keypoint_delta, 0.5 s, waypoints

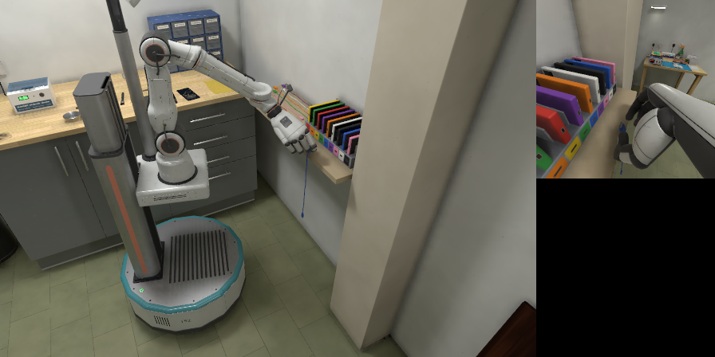R 161 800 1234, 48 86 18, 44 -6 -90, 16, tips 24 41 155, 24 94 156, 9 62 106, -14 57 94, -30 56 84. Base. Camera 1728, -1 61 79, 100 1 0

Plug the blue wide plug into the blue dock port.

R508518500500500498500500498t500499500i500499500m500500499r500500500l500501500 B500500500
